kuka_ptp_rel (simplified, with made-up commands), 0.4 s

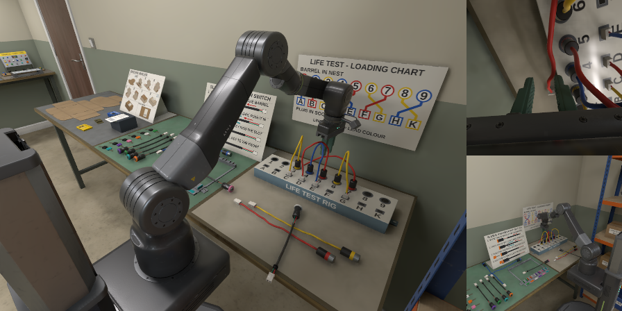R joints 8 58 49 2 72 94, 716 -146 132, 0 3 -100, -98 21 0, 28. Torso joints 466. Base. Camera -144 -414 605, 65 56 -51, 65 -76 -2

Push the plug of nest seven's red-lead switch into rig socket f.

PTP_REL {A1 -1.84, A2 -0.32, A3 0.77, A4 7.17, A5 -2.35, A6 6.12}
GRIP(31.2)
